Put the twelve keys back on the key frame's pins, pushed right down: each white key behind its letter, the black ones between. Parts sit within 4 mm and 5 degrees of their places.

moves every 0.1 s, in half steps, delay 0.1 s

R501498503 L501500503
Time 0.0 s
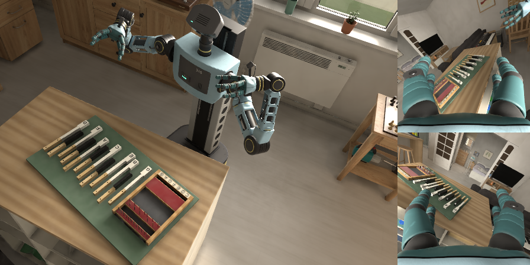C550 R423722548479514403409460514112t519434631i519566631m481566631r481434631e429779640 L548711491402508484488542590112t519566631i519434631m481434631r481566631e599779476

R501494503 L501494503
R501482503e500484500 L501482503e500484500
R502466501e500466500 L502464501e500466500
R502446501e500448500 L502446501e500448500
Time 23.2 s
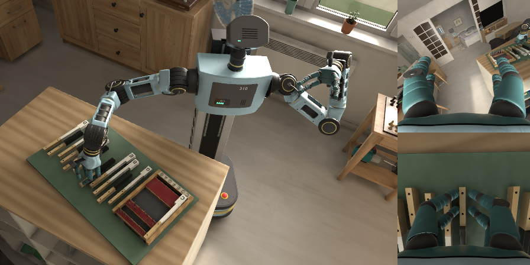C550 R420786421477593472423500564016t519484631i519516631m481516631r481484631e440751510 L632686471440508420429542557112t519566631i519434631m481434631r481566631e679754497

R501506503
R502508501
hold
R501504503
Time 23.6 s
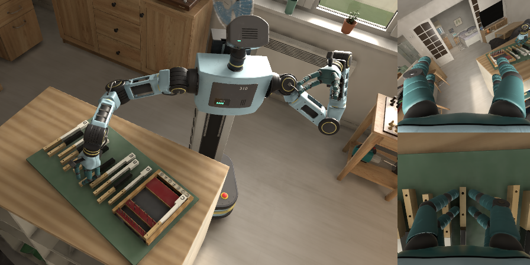C550 R420787421477593473424500565016t519484631i519516631m481516631r481484631e440751510 L632686471440508420429542557112t519566631i519434631m481434631r481566631e679754497

hold
hold
hold
R502500501t500505500i500496500m500495500r500505500
hold
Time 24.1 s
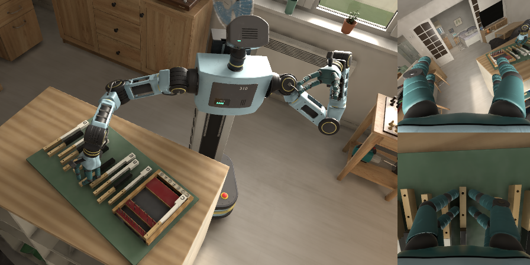C550 R420788421477593473424500565016t519484631i519516631m481516631r481484631e440752511 L632686471440508420429542557112t519566631i519434631m481434631r481566631e680754497

Rt500505500i500496500m500495500r500505500
R499500502t500505500i500496500m500499500r500501500
Rt500505500i500496500r500500499
Rt500505500i500496500r500500499
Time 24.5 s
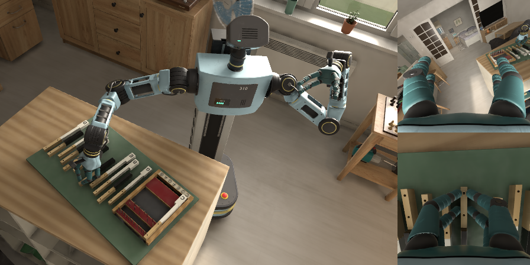C550 R420788421477593473424500565005t519490631i519512631m481513632r481487631e440752511 L632686471440508420429542557112t519566631i519434631m481434631r481566631e679754497

Rt500504500i500496500
Ri500496500
Rt500501500i500497500m500498499
Rt500508496i500488494m500486494r500513495
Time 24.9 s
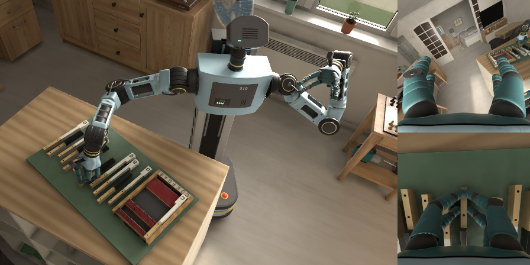C550 R420788421477593473424500565000t519494631i519508631m481514632r481486631e440752511 L632686472440508420429542557112t519566631i519434631m481434631r481566631e679754497

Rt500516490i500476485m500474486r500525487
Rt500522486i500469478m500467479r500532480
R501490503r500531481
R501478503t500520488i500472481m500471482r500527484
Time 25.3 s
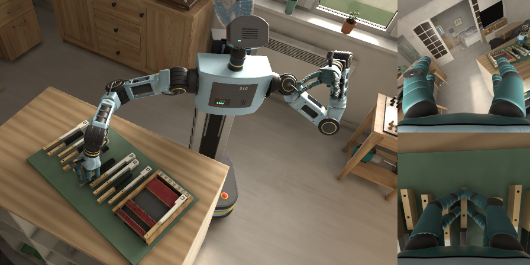C550 R420788421477593473424500565000t519495631i519507630m481511631r481489630e440752511 L632686471440508420429542557112t519566631i519434631m481434631r481566631e679754497

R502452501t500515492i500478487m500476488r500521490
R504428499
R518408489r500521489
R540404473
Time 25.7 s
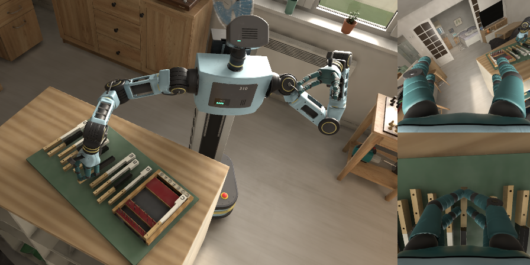C550 R420781421477593473424500565000t519495631i519507631m481511631r481489630e439750510 L631686471440508420429542557112t519566631i519434631m481434631r481566631e680754497

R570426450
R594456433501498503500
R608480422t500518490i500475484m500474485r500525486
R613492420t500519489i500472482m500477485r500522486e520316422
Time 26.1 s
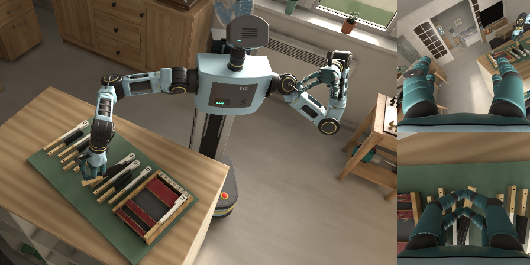C550 R431770412476593473424499565000t519496630i519506630m481505628r481494628e437738503 L632686471440508420429542557112t519566631i519434631m481434631r481566631e679754497

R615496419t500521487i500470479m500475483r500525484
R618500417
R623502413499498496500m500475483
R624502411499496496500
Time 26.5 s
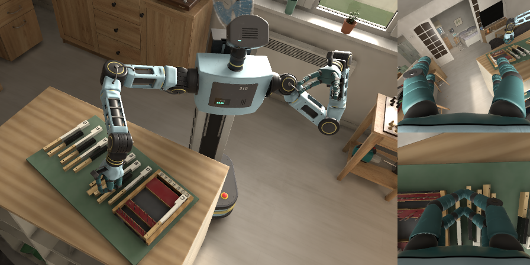C550 R448769400475593474424498565000t519496630i519506630m481505628r481495628e442710490 L632686472440508420429542557112t519566631i519434631m481434631r481566631e679754496

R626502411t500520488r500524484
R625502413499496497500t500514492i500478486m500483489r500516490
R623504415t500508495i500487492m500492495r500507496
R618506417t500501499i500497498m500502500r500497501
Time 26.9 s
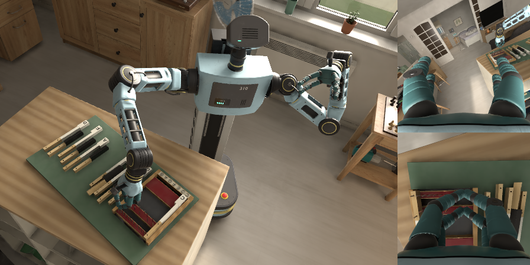C550 R464769387476594474423498564000t519496630i519506630m481505628r481494628e455700473 L632686471441508420429542557112t519566631i519434631m481434631r481566631e679754497

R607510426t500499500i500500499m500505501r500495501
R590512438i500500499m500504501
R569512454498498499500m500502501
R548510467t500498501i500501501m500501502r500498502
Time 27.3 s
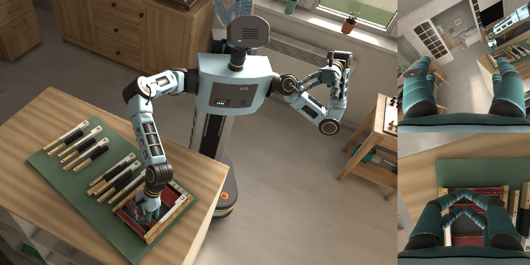C550 R483771374476594474423498564000t519494630i519508630m481509629r481490629e470699459 L632686471440508420429542557112t519566631i519434631m481434631r481566631e679754497

R527510481498498499500
R513512492m500499501r500500501e510516488
Rt500501500i500499501m500497501r500502501
Ri500498500m500496500r500503500
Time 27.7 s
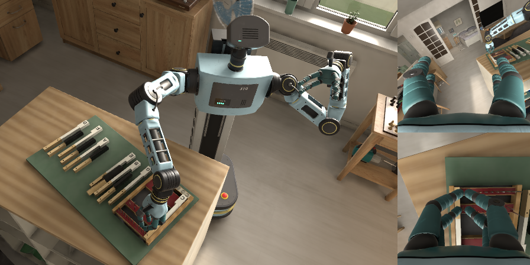C550 R488773371476594474422498563000t519493631i519509631m481509631r481489631e476701455 L632686471440508420429542557112t519566631i519434631m481434631r481566631e679754497

Rt500499500i500501500m500496500r500503500
Rr500504500
Rr500504500
Rr500505500
Rt500503499i500495498m500494498r500504498
R494496506494500505500t500500499i500498499m500498498r500501498
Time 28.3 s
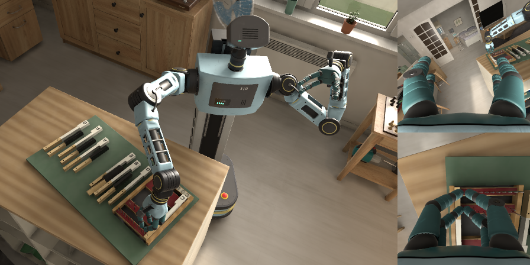C550 R488773370476594474422498563002t519492631i519510631m481506632r481492631e475702455 L632686471440508420429542557112t519566631i519434631m481434631r481566631e679754497

R486492512487500508500t500495500i500504500m500505499r500495499
R465488525475500513500t500490501i500509501m500511500r500491500
R441490540467502513500
R413492559459502512500
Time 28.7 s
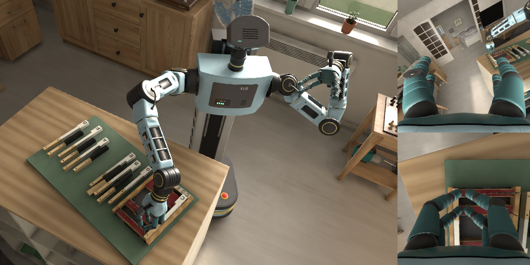C550 R487773371474592470422498563004t519490631i519510630m481508631r481490631e473700457 L632686471440508420429542557112t519566631i519434631m481434631r481566631e679754497

R392496571455504509500e393488601
R380498576463502499500
R375500579474502490500m500501500
R370500575485500481500
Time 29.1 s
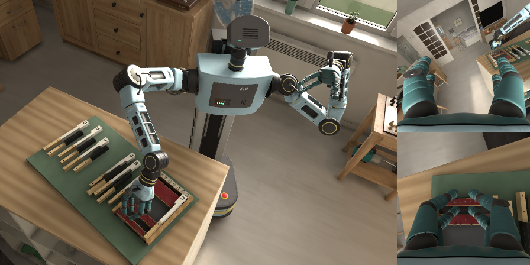C550 R470771380467580449423509563017t519483631i519517631m481516631r481483631e458697472 L632686472440508420429542557112t519566631i519434631m481434631r481566631e679754496

R369502572495500475500
R379504565503498471500e421624620
R399508555510496468500e452596588
R412512548514492467500e479536561
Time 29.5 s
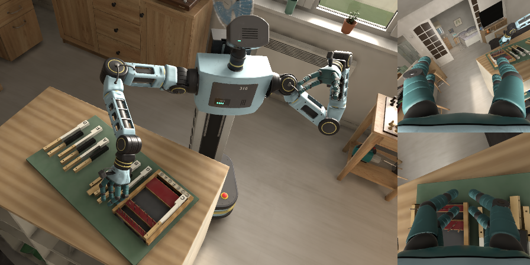C550 R452770390475579444425521563017t519483631i519517631m481517631r481483631e440711494 L632686472440508420430542557112t519566631i519434631m481434631r481566631e679754496

R407518549515490465500e494492540
R395522553513492466500
R399528550509494469500
R411534544505496476500
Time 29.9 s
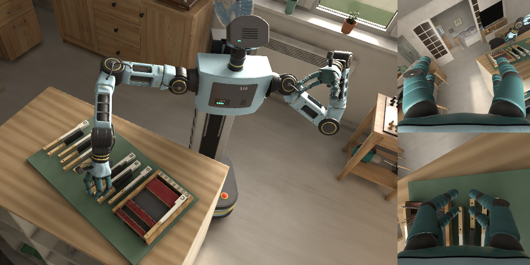C550 R436774399496586450427532561017t519483631i519517631m481517631r481483631e437715503 L632686471440508420429542557112t519566631i519434631m481434631r481566631e679754497

R435534534503498482500
R457528524
R476522516502500494500
R489516509
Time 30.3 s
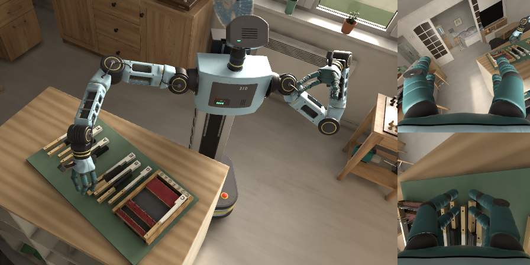C550 R425778404506587452430538560017t519483631i519517631m481517631r481483631e437715505 L631686472440508420429542557112t519566631i519434631m481434631r481566631e679754497

hold
hold
hold
hold
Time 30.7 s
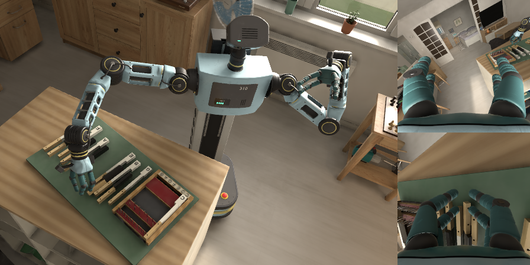C550 R422781406508587452431539560017t519483631i519517631m481517631r481483631e437716504 L632686471440508420429542557112t519566631i519434631m481434631r481566631e679754497

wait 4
R502498501
hold
hold
R501498503
hold
hold
R501510504
R500520506
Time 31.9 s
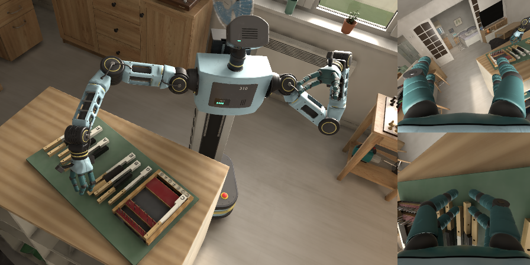C550 R422781406508588452431539560017t519483631i519517631m481517631r481483631e437716504 L632686471440508420429542557112t519566631i519434631m481434631r481566631e679754497

R502528507
R503528505
R504522501
R504516499
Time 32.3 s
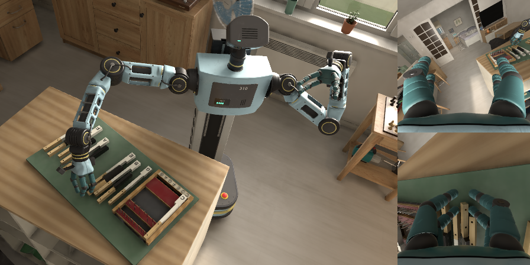C550 R422785406508587452431539560017t519483631i519517631m481517631r481483631e437717504 L632686471440508420429542557112t519566631i519434631m481434631r481566631e679754497

hold
R502504501
hold
R501500503
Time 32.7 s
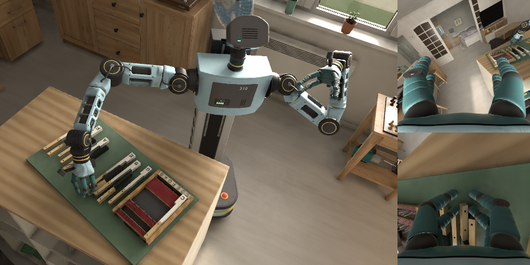C550 R423787406508588452431539560017t519483631i519517631m481517631r481483631e437718504 L632686471440508420429542557112t519566631i519434631m481434631r481566631e679754497

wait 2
Rt500506500i500494500m500495500r500505500
R501500503
Rt500506500i500494500m500495500r500505500
Rt500506500i500494500m500499500r500501500
Rt500506500i500494500
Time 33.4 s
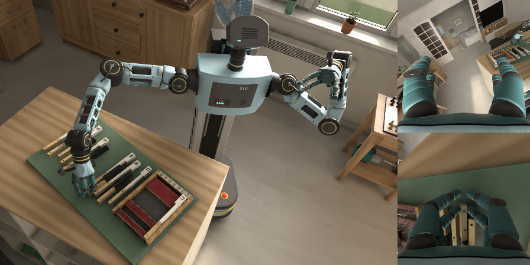C550 R423787406508588452431539560007t519489632i519512631m481514632r481486632e437718504 L632686471440508420429542557112t519566631i519434631m481434631r481566631e679754497

Rt500506499i500494499r500500499
Rt500502498i500497498m500494498r500506498
Rt500505497i500492496m500489496r500511496
Rt500502499i500496498m500493498r500507498
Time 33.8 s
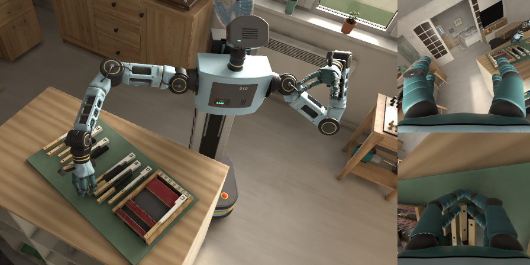C550 R423787406508588452431539560000t519494631i519507631m481513632r481486631e437718504 L632686471440508420429542557112t519566631i519434631m481434631r481566631e679754497

Rt500502499m500494498
hold
hold
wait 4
R501498496503500503500
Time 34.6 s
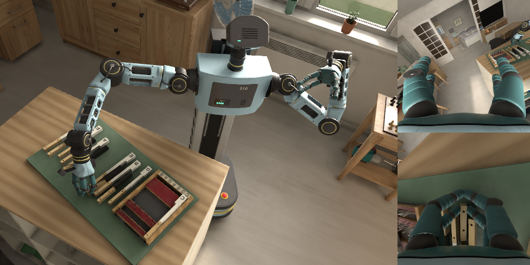C550 R423787406508588452431539560000t519494631i519507631m481512631r481487631e437718504 L632686471440508420429542557112t519566631i519434631m481434631r481566631e679754497

R499498491506498506500
R497498484514498515500
R492496479520496523500
R487496473526496531500
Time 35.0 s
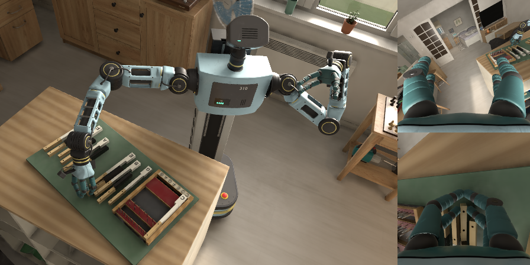C550 R423787405506589455429535561000t519494631i519507631m481512631r481487631e437721502 L632686472440508420429542557112t519566631i519434631m481434631r481566631e679754497

R484498470529498534500
R483500467530500537500
R487500467530500537500
R492498470527498536500
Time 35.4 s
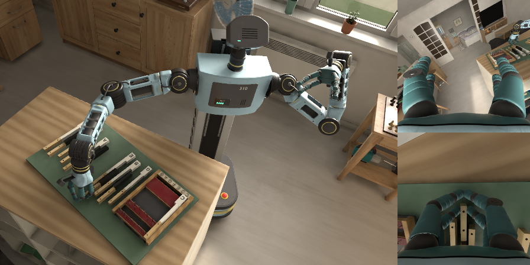C550 R419788400490595471423511563000t519494631i519507631m481512631r481487631e439738493 L631686471440508420429542557112t519566631i519434631m481434631r481566631e679754497

R496498474522498530500t500501499i500497498
R496498480516498524500
R496498486512500516500
R498498493t500502499i500497499
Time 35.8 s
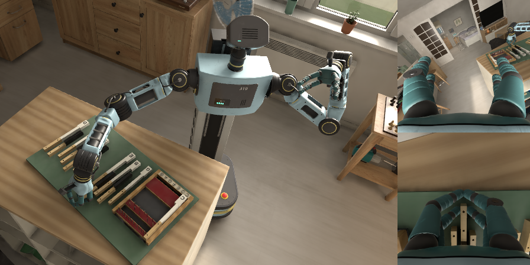C550 R418788396476595482422492563000t519493630i519507630m481512631r481487631e445744482 L632686471440508420429542557112t519566631i519434631m481434631r481566631e680754497

hold
hold
hold
hold
hold
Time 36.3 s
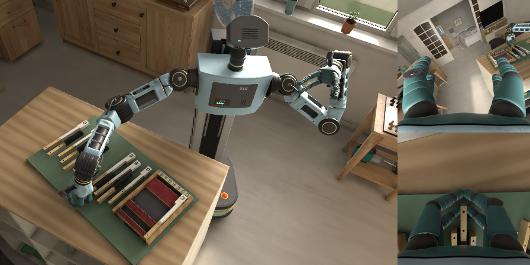C550 R418788395473595484423488563000t519493630i519507630m481512631r481487631e447745479 L632686472440508420429542557112t519566631i519434631m481434631r481566631e679754497

R500500500
hold
hold
R499500502
hold
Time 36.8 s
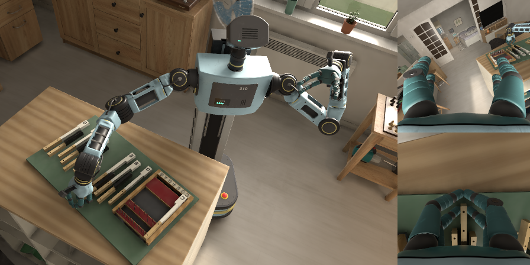C550 R418788395473595484423489563000t519493630i519507630m481512631r481487631e447745479 L632686471440508420429542557112t519566631i519434631m481434631r481566631e679754497

hold
R499500504494500494500t500501500i500498499m500495498r500505498
R496500505488500486500t500497500i500503500m500499499r500502499
R496500507486500483500t500492501i500508501m500503500r500498500
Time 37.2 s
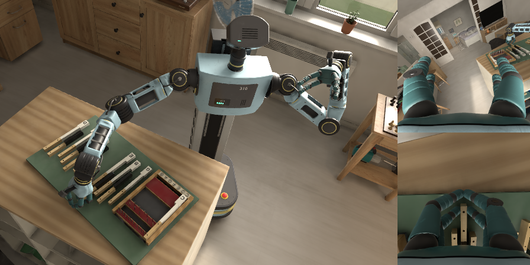C550 R418788395473595484423489563000t519493630i519507630m481512631r481487631e447745479 L632686471440508420429542557112t519566631i519434631m481434631r481566631e679754497

R496500507488500486500t500491501i500509501m500504500r500496500
hold
R499496502
R499492502
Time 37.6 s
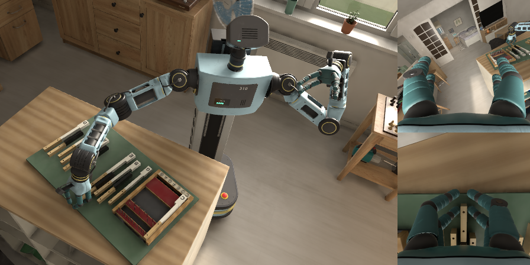C550 R417788395481595477422499563014t519484631i519515631m481516631r481484631e445744482 L631686472440508420429542557112t519566631i519434631m481434631r481566631e679754497

R501484503
R507470511497500501500
R513458519
R522456532494500505500
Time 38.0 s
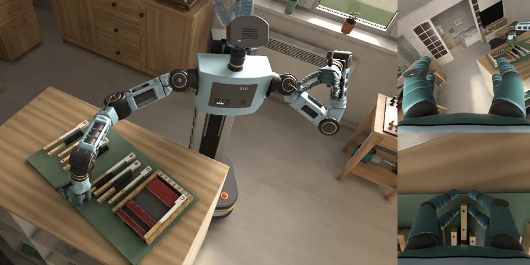C550 R417786396481595476422500563016t519484631i519516631m481517631r481483631e444744483 L632686471440508420429542557112t519566631i519434631m481434631r481566631e679754497

R527464540492500506500
R527474540
R525484533495500503500
R517494520
